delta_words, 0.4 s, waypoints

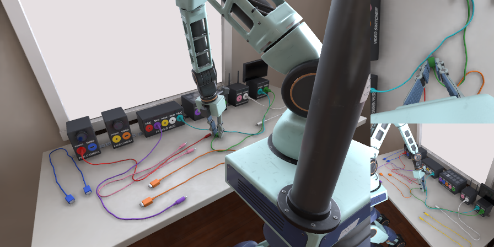R 89 499 771, 17 97 19, 78 -1 -63, 19. Base. Camera 1303, -5 50 87, 100 10 0

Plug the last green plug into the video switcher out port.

R right 3 up 58 away 11 ccw 8 close 19 B499500500
